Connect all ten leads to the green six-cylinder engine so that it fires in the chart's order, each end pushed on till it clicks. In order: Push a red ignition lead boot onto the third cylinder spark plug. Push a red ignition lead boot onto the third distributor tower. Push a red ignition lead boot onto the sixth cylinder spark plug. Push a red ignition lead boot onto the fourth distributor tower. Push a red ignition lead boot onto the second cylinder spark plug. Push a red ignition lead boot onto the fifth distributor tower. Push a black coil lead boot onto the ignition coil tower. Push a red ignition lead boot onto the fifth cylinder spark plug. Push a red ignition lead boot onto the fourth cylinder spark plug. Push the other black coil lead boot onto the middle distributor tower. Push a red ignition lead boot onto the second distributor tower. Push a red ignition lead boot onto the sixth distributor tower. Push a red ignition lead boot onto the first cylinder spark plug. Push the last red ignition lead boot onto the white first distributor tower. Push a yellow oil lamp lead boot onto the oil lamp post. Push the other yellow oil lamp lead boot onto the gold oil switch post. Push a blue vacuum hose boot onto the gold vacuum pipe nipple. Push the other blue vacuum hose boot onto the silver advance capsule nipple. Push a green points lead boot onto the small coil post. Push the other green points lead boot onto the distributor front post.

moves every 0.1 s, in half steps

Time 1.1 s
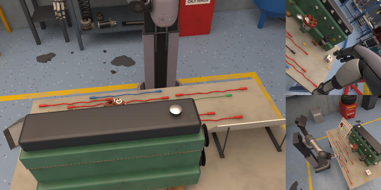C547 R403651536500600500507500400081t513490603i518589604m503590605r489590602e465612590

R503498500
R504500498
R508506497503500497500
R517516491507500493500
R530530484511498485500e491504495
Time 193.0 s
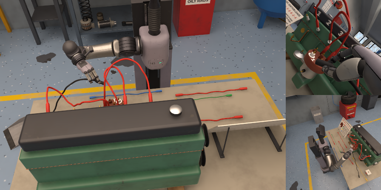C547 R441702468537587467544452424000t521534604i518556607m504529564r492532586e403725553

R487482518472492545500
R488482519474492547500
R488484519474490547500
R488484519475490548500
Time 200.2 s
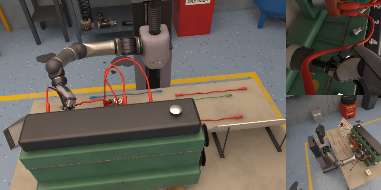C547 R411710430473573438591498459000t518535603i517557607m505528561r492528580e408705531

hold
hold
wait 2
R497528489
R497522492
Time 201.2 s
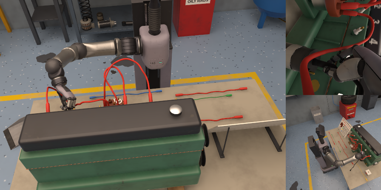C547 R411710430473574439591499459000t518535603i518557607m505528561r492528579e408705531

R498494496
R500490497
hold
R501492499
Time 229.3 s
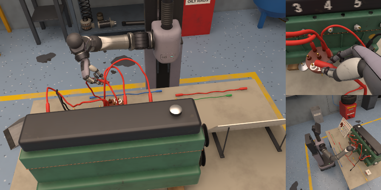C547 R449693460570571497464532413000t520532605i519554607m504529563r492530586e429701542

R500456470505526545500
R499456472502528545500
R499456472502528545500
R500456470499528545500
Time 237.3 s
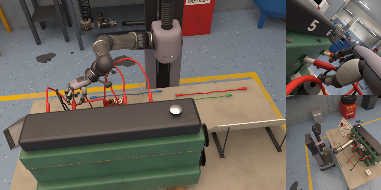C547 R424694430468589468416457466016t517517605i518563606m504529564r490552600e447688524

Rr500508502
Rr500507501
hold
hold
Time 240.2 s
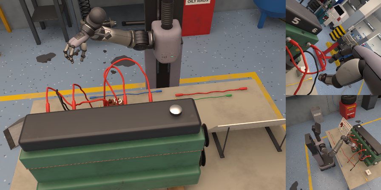C547 R426667465477594476430467437015t517517605i518561605m504529564r490561602e435685544

Rt499508501
Rt500511499
Rt501509499
hold
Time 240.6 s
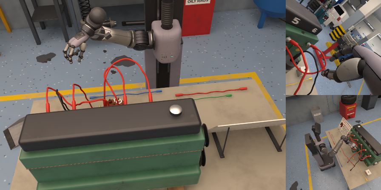C547 R426667465477594476430467437005t516530605i518567605m504529564r490565602e435685544

hold
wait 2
B500501500
B500506500
B499512500
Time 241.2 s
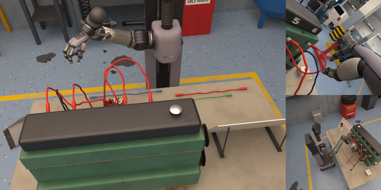C547 R426668465477594476430467437003t517532605i518567605m504529564r490565602e436685544

B498519500
B498525501
B498532501
B497537501
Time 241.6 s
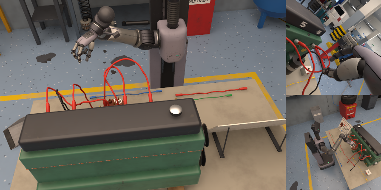C547 R436667467477594476430467436003t517532605i518567605m504529564r490565602e445685545

B496543500
B496548501
B496554501
B496558501
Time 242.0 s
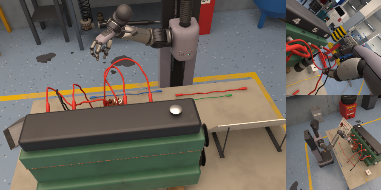C547 R456667469477594476430467436003t517532605i518567605m504529564r490565602e465685548

B495563501
B495566501
B495569501
B495572501
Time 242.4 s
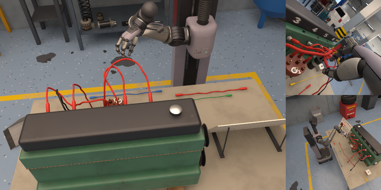C547 R483667473477594476431467436003t517532605i518567605m504529564r490565602e491685552

B494575502
B494576502
B494577502
B494577501
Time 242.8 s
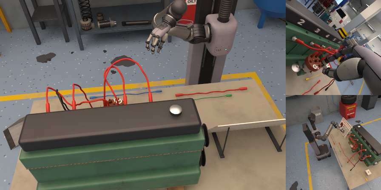C547 R510667477477594476431467436003t517532605i518567605m504529564r490565602e522685556

B494578501
B494577501
B494576501
B494574502
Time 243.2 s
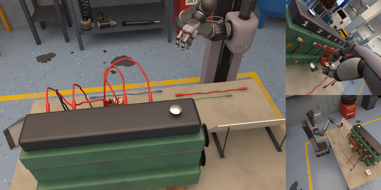C547 R546667482478594476431467436003t517532605i518567605m504529564r490565602e554685561

B494572502
B495569501
B495565501
B495561501
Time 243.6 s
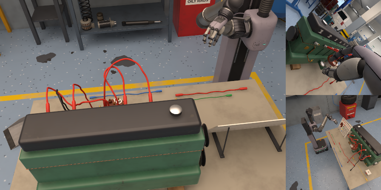C547 R575667487478594476431467435003t517532605i518567605m504529564r490565602e582685565

B495557501
B496553501
B497548501
B497542501
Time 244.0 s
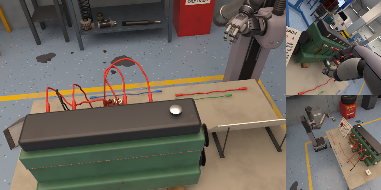C547 R597667490478594475431467435003t517532605i518567605m504529564r490565602e604685569

B497536501
B497530500
B498524500
B499518500
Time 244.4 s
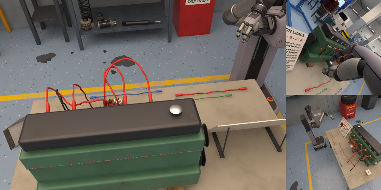C547 R609667492478594475432467435003t517532605i518567605m504529564r490565602e617685571

B499511501
B500505500
hold
hold
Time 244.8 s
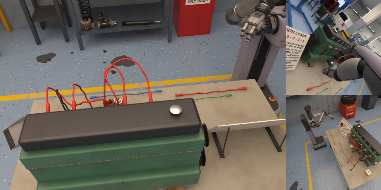C547 R613667493478594475432467435003t517532605i518567605m504529564r490565602e620685572

hold
hold
R512540514504490498500
R518582525510478498500
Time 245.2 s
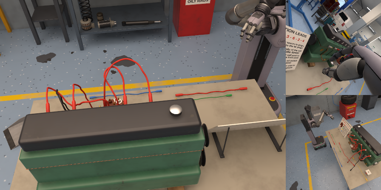C547 R614668493478594476432467434003t517532605i518567605m504529564r490565602e620685572

R524618533514470497500
R527632538517464496500
R532634540518464495500
R533636541518462495500
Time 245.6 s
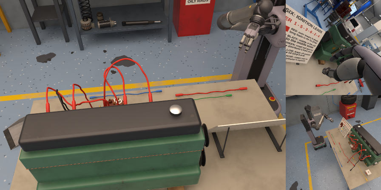C547 R616685498482596479442472423003t517532605i518567605m504529564r490565602e611698579

R532636540517462494500
R532638540515462492500
R532636540515464492500
R532636540515464492500
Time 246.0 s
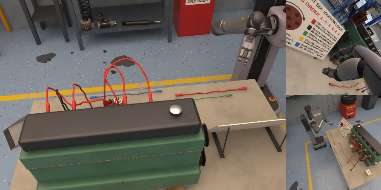C547 R622709504490598485460482410003t517532605i518567605m504529564r490565602e606713587

R532636540515464492500
R532636540514462491500
R532638540512462490500
R532636540512462490500e509576570
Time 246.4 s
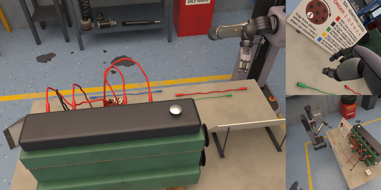C547 R626727510495599490476489404003t517532605i518567605m504529564r490565602e606727596

R532636540511462488500
R530636538511462488500
R530636538511462488500
R529630537509464490500
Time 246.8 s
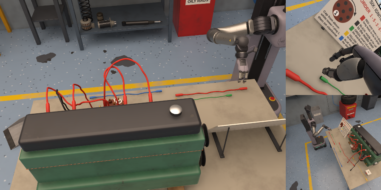C547 R631751517503600497498497400003t517532605i518567605m504529564r490565602e608737607

R524594527507474493500
R515554516
hold
hold
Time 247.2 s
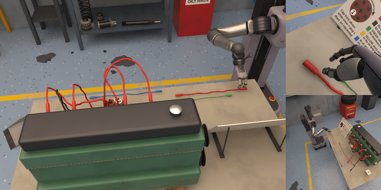C547 R634763520507600500509500400003t517532605i518567605m504529564r490565602e610741612

hold
R500500500
R501502501
R506516505
R513532512
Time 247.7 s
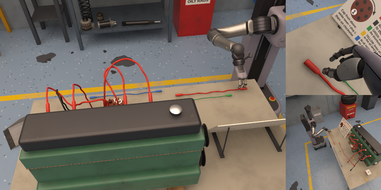C547 R634764521507600500509500400003t517532605i518567605m504529564r490565602e610741613

R516542515
R515542513e511516521
R510536509e509514517
R506528505e508512510
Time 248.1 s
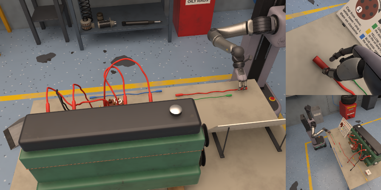C547 R636771523507600500509500400003t517532605i518567605m504529564r490565602e612743616

R503522503
R503520500
hold
hold
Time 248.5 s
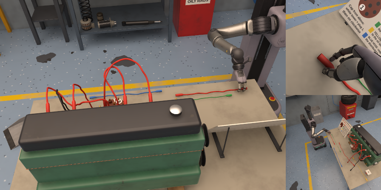C547 R637774523507600500509500400003t517532605i518567605m504529564r490565602e612744617

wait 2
R500502500t500500499
R500500500
R501498499t501501499
Rt501502499
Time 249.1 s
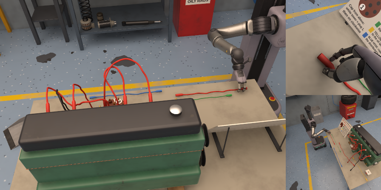C547 R636774523507600501509500400002t517533604i518567605m504529564r490565602e612744617

Rt501504499
Rt500500501
hold
Rt499498501
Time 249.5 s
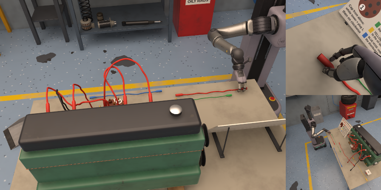C547 R637774523507600500509500400002t517533605i518567605m504529564r490565602e612744616

hold
hold
Rt500499500
R501500499
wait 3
Ri500496501
Ri501496501
hold
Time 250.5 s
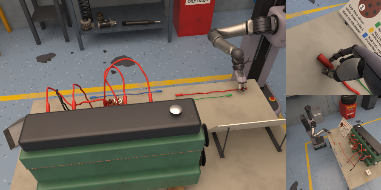C547 R637774523507600500509500400002t517532605i518564606m504529564r490565602e612744616

Ri502496501
Ri502496501
Ri502496501
Ri501494500
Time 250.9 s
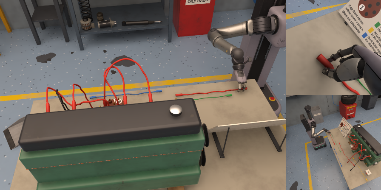C547 R636774523507600500509500400000t517532605i521561607m504529564r490565602e612744616

Ri500495499
hold
hold
Rt500501500
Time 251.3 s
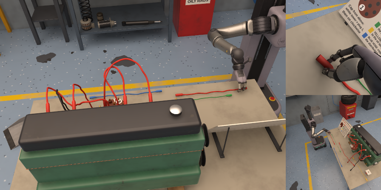C547 R637774523507600500509500400000t517532605i521557607m504529564r490565602e612744616

Rt500502500
Rt500503500
Rt500504499
Rt501504499
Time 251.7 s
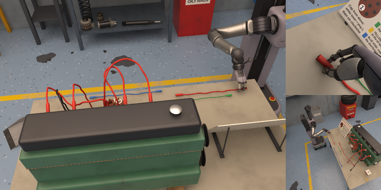C547 R637774523507600500509500400000t517533605i521558607m504529564r490565602e612744616

Rt501504498
Rt501503498
Rt501501499
Rt501501499
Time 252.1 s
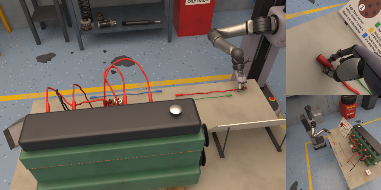C547 R637774523507600500509500400000t517533604i521558607m504529564r490565602e612744616

hold
Ri497493499
Rt501504500i498496500
Rt501506500
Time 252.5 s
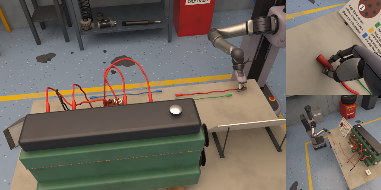C547 R637774523507600500509500400000t517532604i519557607m504529564r490565602e612744616

hold
Rt501508498
Rt501509497
Rt501505498
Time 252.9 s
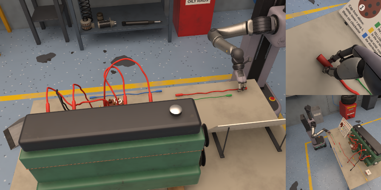C547 R637774523507600500509500400000t517535605i519558607m504529564r490565602e612744616

Rt501502499
Rt500498499
Rt500497500
Rt501497500
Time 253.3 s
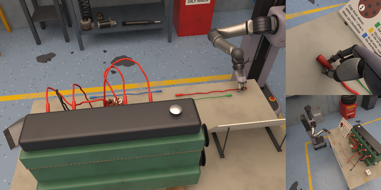C547 R637774523507600500509500400000t517531605i519557607m504529564r490565602e612744616

Rt501500499
Rt501503499
Rt501507498
Rt501510497
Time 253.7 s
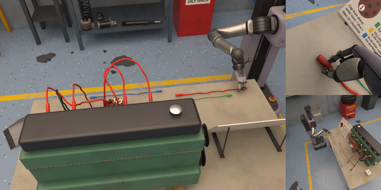C547 R637774523507600500509500400000t518533604i519556607m504529564r490565602e612744616

Rt501512497
hold
hold
R501500499501500499500
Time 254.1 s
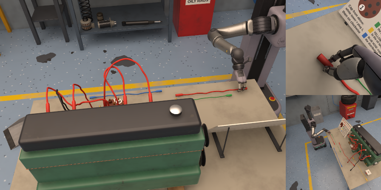C547 R637774523507600500509500400000t518536604i519559607m504529564r490565602e612744616

R499496499504500484500t501506498
R496494499504500469500t501504499
R494490497505500456500t501502499
R494486497505500450500t500500499
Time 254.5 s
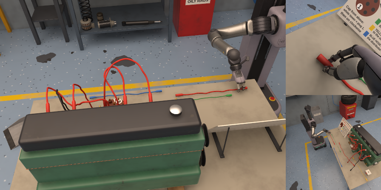C547 R636773523522597503509500400000t519535604i519559607m504529564r490565602e613745617

R494486497503500449500e510522498
R494486497505502447500e511526497
R494488500505502447500
R494488500505500447500t498501501
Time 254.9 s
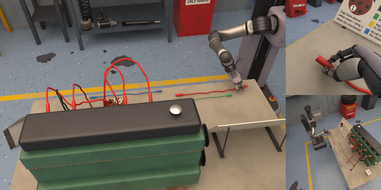C547 R636771523548587504509500400000t518533604i519558607m504529564r490565602e614748616

R496488499505500447500t497502501i499496500
R496488499505500447500t496503500
R496488499505500447500t498505499e509524487
R496490499505500447500t501504498e512528487
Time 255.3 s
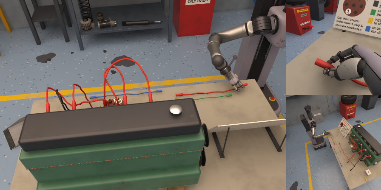C547 R636768523571570506509500400000t514533605i518557608m504529564r490565602e615751615

R499490499505500447500t501501499i499497500e513528485
R499490499505500447500e513528485
R499490499505500447500
R499492499505500450500
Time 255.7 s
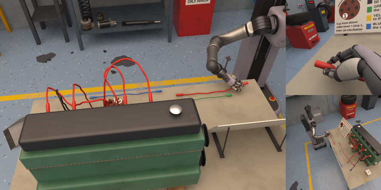C547 R636766522588547508509500400000t515532605i517556608m504529564r490565602e617755612

R500494500504500466500e504508493
R500496500502500480500
hold
hold
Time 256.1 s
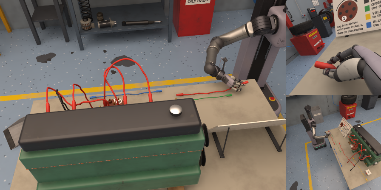C547 R636765522593536508509499400000t515532605i517556608m504529564r490565602e618757612

hold
hold
Rt502502500i500499500
Rt504507498i501495499
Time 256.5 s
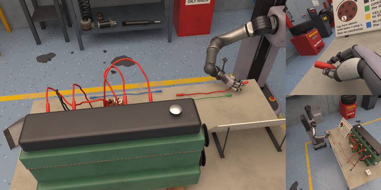C547 R636765522593536508509499400000t516532605i518557608m504529564r490565602e618756612

Rt506511496
Ri500495499
Rt502511495
Rt501510495
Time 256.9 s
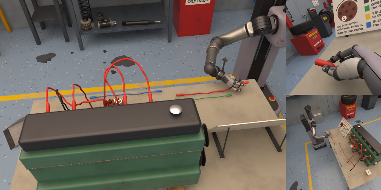C547 R636765522593536508509499400000t520536603i518559608m504529564r490565602e618756612

hold
Rt500508497
hold
hold
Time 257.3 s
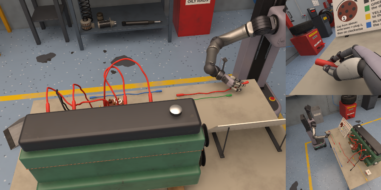C547 R636765522593536508509499400000t520537603i518559608m504529564r490565602e618756612

Rt497498501r500497500
Rt494497502r498496501
Rt492496502r498492498
Rt494500500r499492498
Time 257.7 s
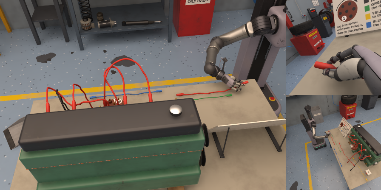C547 R636765522593536508509499400000t513531606i518555608m504529564r488559601e618756612

Rt499505498r500492498
Rt502508497r501492497
Rt503510496r501493497
Rt503512495r501493497
